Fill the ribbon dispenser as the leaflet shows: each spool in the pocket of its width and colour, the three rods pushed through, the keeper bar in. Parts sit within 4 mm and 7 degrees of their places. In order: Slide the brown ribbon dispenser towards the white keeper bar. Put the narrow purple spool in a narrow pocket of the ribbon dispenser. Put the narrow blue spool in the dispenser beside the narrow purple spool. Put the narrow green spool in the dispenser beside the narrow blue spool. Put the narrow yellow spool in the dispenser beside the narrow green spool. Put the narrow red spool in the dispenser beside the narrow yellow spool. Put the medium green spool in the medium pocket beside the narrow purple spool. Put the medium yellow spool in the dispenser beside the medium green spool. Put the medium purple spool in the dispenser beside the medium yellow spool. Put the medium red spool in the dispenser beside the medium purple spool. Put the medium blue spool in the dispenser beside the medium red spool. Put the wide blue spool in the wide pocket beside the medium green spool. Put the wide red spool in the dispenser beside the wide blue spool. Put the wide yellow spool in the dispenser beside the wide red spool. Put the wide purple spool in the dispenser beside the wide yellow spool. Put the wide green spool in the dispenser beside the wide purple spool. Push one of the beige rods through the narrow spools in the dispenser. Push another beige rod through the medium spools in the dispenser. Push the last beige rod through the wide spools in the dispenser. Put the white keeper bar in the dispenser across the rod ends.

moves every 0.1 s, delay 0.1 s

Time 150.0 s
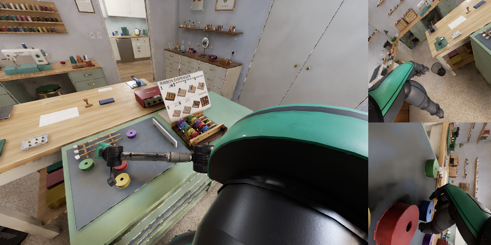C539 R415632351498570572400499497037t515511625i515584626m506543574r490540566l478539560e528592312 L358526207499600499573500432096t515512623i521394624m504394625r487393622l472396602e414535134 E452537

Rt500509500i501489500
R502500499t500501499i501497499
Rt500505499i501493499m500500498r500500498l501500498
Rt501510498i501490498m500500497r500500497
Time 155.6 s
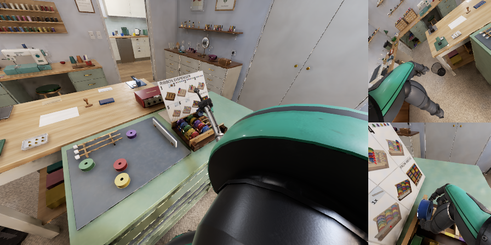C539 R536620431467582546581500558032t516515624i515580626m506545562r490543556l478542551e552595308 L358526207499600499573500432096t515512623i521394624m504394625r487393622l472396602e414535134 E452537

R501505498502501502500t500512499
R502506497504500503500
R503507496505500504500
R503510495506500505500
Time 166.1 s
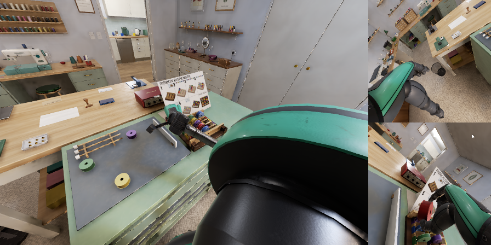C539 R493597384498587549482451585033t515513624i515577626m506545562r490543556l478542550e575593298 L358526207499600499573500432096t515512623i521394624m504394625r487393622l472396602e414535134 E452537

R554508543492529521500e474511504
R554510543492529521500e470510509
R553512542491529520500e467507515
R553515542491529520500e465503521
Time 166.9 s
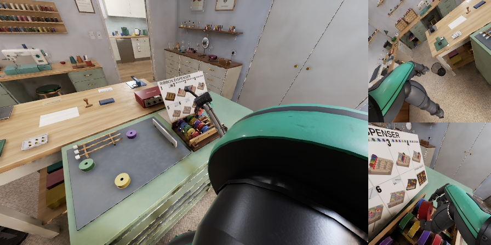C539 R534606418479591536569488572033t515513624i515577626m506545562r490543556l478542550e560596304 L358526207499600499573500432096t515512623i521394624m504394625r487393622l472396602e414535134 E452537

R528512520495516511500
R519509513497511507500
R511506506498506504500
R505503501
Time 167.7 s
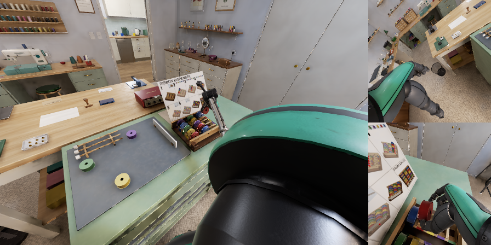C539 R542609425474590535581500559033t515513624i515577626m506545562r490543556l478542550e556593310 L358526207499600499573500432096t515512623i521394624m504394625r487393622l472396602e414535134 E452537

R499519500501500501500
R498525500501500501500
R498524499501501501500
R499518499
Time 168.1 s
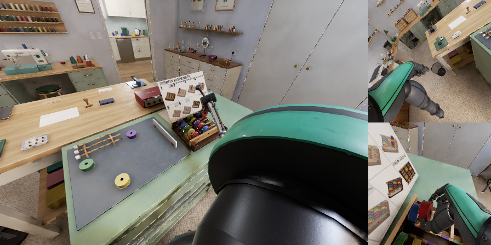C539 R541618425473589536581500559033t515513624i515577626m506545562r490543556l478542550e555595308 L358526207499600499573500432096t515512623i521394624m504394625r487393622l472396602e414535134 E452537

R501511498
R501506499
R501506499501500501500
R501506498503500502500
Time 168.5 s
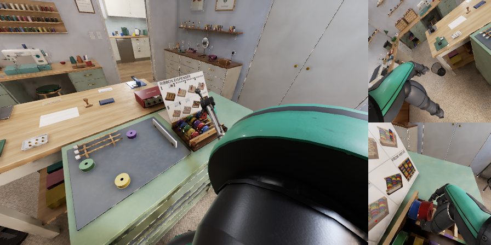C539 R541621426473589537581500558033t515513624i515577626m506545562r490543556l478542550e555595307 L358526207499600499573500432096t515512623i521394624m504394625r487393622l472396602e414535134 E452537

R502507495505500504500
R503507494507500506500
R504508493509500507500
R505508494509500507500
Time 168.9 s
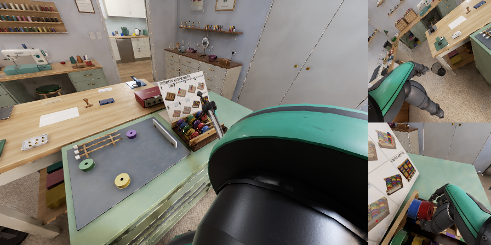C539 R541623425467583545581500558033t515513624i515577626m506545562r490543556l478542550e556599301 L358526207499600499573500432096t515512623i521394624m504394625r487393622l472396602e414535134 E452537

R504508495508500506500
R503505496505500504500
hold
hold
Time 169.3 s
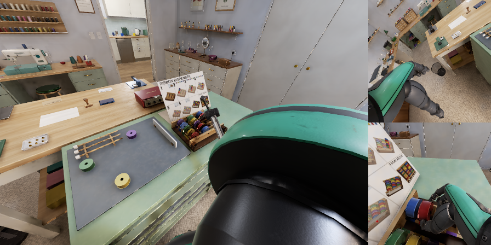C539 R542625424463577552581500559033t515513624i515577626m506545562r490543556l478542550e557601297 L358526207499600499573500432096t515512623i521394624m504394625r487393622l472396602e414535134 E452537

hold
Rt501506500i501494499
Rt499500500i500499500
Rt500499500i500501500
Rt500499500i500502500
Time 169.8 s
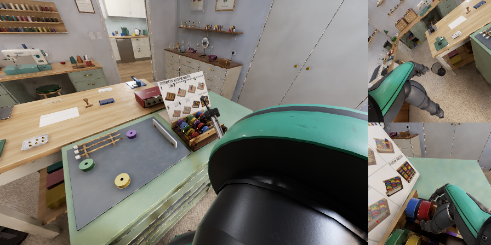C539 R542625424463577552581500558035t514512624i515578626m506545562r490543556l478542550e557601297 L358526207499600499573500432096t515512623i521394624m504394625r487393622l472396602e414535134 E452537

Rt500498500i500502500
Rt500497500i500503500
Rt500492500i500509500m500499504r500498504l500499503
Rt501494500m500498507
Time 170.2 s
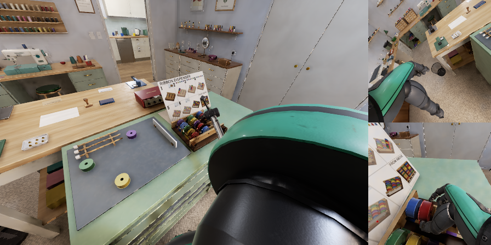C539 R542625424463577552581500558040t514508624i515583626m506545563r490543556l478542551e557601297 L358526207499600499573500432096t515512623i521394624m504394625r487393622l472396602e414535134 E452537

Rt501496500m500498508r500498507l501498506
Rm500499507r500500504l500499503
Rm500500505r500500504
Rm500501503r500500502l500500502
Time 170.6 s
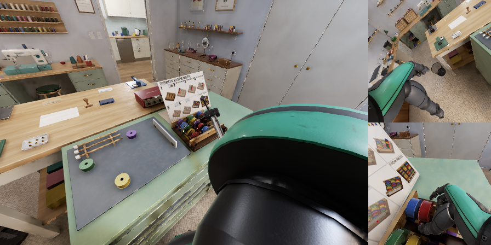C539 R542625424463577552581500558046t515504624i515589626m506543572r490541563l478540556e557601297 L358526207499600499573500432096t515512623i521394624m504394625r487393622l472396602e414535134 E452537

R501496499m500501502r500500502
R501486499r500500502
R500473498500499500500l501500502e497493515
R498463495500498499500r500499501e499492516
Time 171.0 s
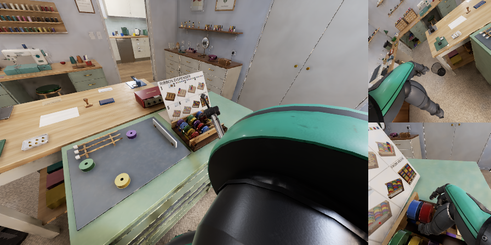C539 R542619424462577551581500559047t515504624i515589626m506544574r490541565l478540558e558600298 L358526207499600499573500432096t515512623i521394624m504394625r487393622l472396602e414535134 E452537

R490464486502494494500r500499501
R476475472504488488500
R464488460505482482500
R457496453505478478500e512503483
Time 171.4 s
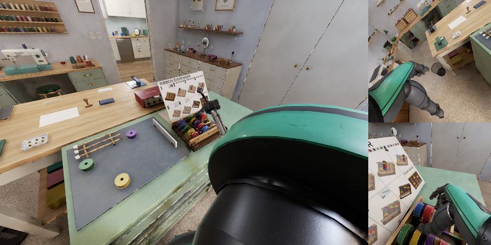C539 R533607414468581550570484570047t515504624i515589626m506544574r490540566l479540559e562601292 L358526207499600499573500432096t515512623i521394624m504394625r487393622l472396602e414535134 E452537

R454499449506476477500e516500485
R454501448506476477500e515498489
R454503448506476477500e512497495
R453504448506476477500e509496502
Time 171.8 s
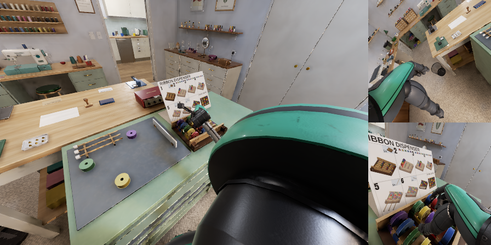C539 R514606393480585548533459585047t515504624i515589626m506544574r490540566l479540559e572601283 L358526207499600499573500432096t515512623i521394624m504394625r487393622l472396602e414535134 E452537

R453505448506476476500e506495508
R454506448506476476500e502495514
R454507448506475477500e497496519
R454509447506475477500e491499523
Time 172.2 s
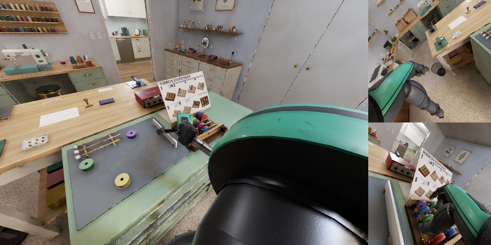C539 R494607373493585552488448584047t515504624i515589626m506544574r490540566l479540559e578597283 L358526207499600499573500432096t515512623i521394624m504394625r487393622l472396602e414535134 E452537

R455509447506476476500e484501525
R455509448507476476500e476504526
R455510448507476476500e469507525
R455512448506476476500
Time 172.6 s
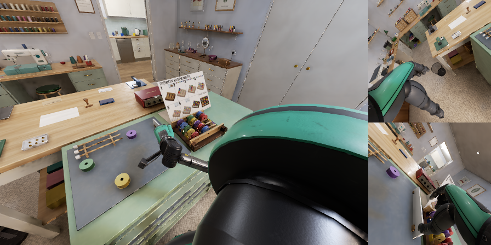C539 R475610352504581559444453568047t515504624i515589626m506544574r490540566l479540559e574597290 L358526207499600499573500432096t515512623i521394624m504394625r487393622l472396602e414535134 E452537

R455512448506476476500
R454512448506476477500
R455512448506476477500
R457512449506476478500
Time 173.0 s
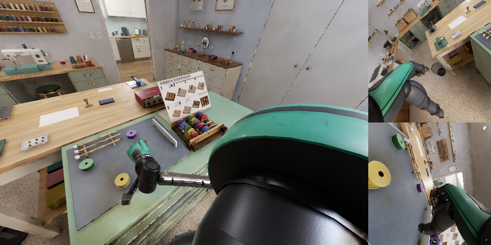C539 R456614331510573568413473541047t515504624i515589626m506544574r490540566l479540559e560602293 L358526207499600499573500432096t515512623i521394624m504394625r487393622l472396602e414535134 E452537

R461511454505479480500
R468510461504482483500e453504505
R476507470503486487500e462501505
R484505480502490491500
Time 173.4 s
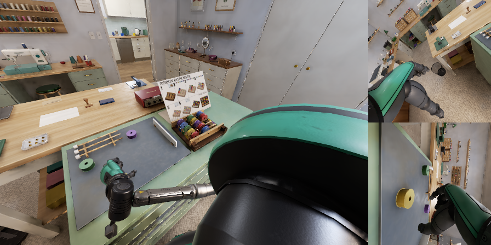C539 R442617316509565575401495516047t515504624i515589626m506544574r490540566l479540559e545604293 L358526207499600499573500432096t515512623i521394624m504394625r487393622l472396602e414535134 E452537

R491504488501494495500
hold
hold
hold
